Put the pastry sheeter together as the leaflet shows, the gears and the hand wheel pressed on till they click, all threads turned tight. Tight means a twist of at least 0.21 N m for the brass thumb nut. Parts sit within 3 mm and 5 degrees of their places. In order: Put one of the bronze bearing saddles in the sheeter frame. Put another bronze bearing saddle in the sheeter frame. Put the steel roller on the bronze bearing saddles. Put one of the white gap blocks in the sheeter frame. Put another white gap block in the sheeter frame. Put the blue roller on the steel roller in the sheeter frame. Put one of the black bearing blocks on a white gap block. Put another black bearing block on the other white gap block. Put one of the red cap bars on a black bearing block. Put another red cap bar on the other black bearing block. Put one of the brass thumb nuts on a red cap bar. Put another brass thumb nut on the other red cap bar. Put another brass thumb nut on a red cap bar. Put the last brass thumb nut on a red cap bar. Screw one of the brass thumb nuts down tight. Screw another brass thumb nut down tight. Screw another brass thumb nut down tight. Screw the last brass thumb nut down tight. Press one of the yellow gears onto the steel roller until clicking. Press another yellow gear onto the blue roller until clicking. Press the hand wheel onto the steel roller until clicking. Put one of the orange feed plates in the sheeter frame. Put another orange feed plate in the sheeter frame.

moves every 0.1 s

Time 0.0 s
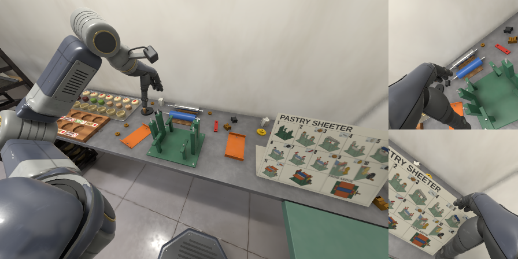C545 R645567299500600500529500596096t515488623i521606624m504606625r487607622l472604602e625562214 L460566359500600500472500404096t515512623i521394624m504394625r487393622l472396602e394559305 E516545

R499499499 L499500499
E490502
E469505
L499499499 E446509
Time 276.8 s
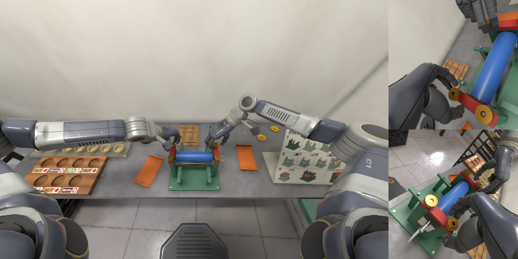C548 R525628339500600500404500474040t515519624i524574626m506574625r490540566l478540559e601567295 L472628339500600500443499418040t515481624i524425625m506426626r490460566l479461559e388551290 E500548

R499500500500459499500 L500499500501459500500
R499499500500455499500e460497528 L501499500501455500500e528518529
R500500499500455500500 L501500499500454500500
R500500499500455500500e459494522 L501499499500454500500e540515530
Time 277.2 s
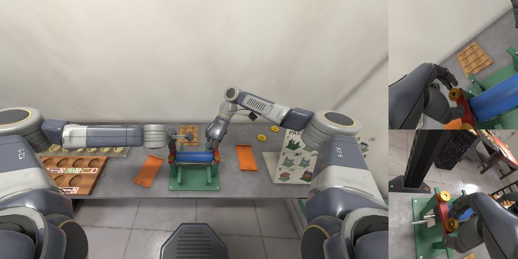C548 R525628339500600500443500418040t515519624i524574626m506574625r490540566l478540559e586567306 L473628339500600500509500400040t515481624i524425625m506426626r490460566l479461559e399559301 E500548

R499499499500455499500 L501499499500454501500
R499499499501455499500e461492515 L501500499500454501500e544514525
R499499499500457500500 L501501498500456500500e541502520
R500499499500472500500 L501500498500472500500
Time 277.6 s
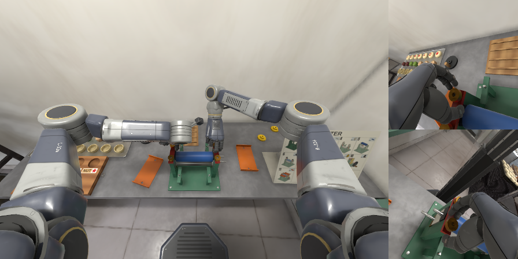C548 R524628339500600500507500400040t515519624i524574626m506574625r490540566l478540559e571563313 L473628339500600501570500428040t515481624i524425625m506426626r490460566l479461559e416564311 E500548

R500499499500490500500 L501499499499490501500
hold
R500500498 L500499498500500500500
hold
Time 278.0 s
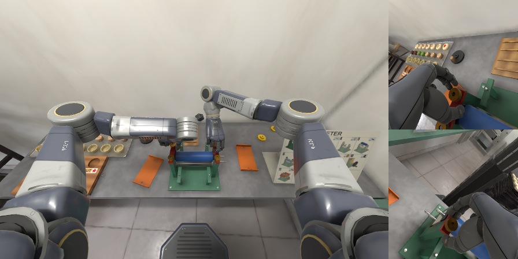C548 R524627339500600500516500401040t515519624i524574626m506574625r490540566l478540559e569563314 L473627339500600500576500435040t515481624i524425625m506426626r490460566l479461559e418563312 E500548

hold
hold
Re499505500 L500500499
Re499510500 Le501497500
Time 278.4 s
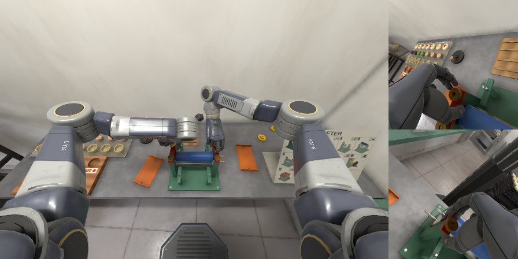C548 R524627339500600500516500401040t515519624i524574626m506574625r490540566l478540559e569564314 L473627339500600500576500435040t515481624i524425625m506426626r490460566l479461559e418563312 E500548

Rt500501500i500498500e498513500 Li500501500m500502500
Rt500509500i500490500m500491500 Lt500491501i500509500m500510500
Rt500512500i500487500m500488500 L500500499t500489501i500512500m500513500e501494501
R500499499501501500500t500511500i500487500m500488500e499497501 L500499499500502500500t500489500i500513500m500513500e501490501
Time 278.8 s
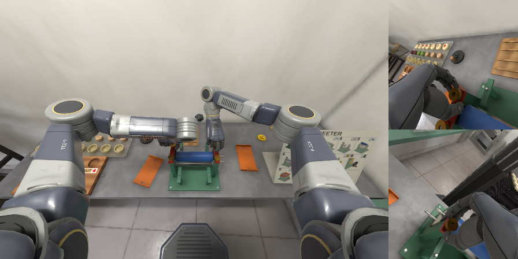C548 R524627339500600500516500401023t515528624i524565626m506566625r490540566l478540559e570567313 L473627339500600500576501435023t515473625i524434626m506435626r490460566l479461559e419561312 E500548

R500499499500503500500t500509500i499493500m500495500e499493501 L500499499500503500500i500506500m500501500e501489501
R501499499500508500500t501504498i499495498m500498498e501493500 L501499498500507500500t500498499i500502499m500503498e498489498
R501500499500514500500t502515495i498491496m500493496r500500497l501500498 L501500498500514500500t501487496i499507497m500508496r500500498l500500499
R501500499501523500500t504525490i497486494m500488494e514500496 L501499499500524500500t502478492i498513495m499514494r500500497l500500497
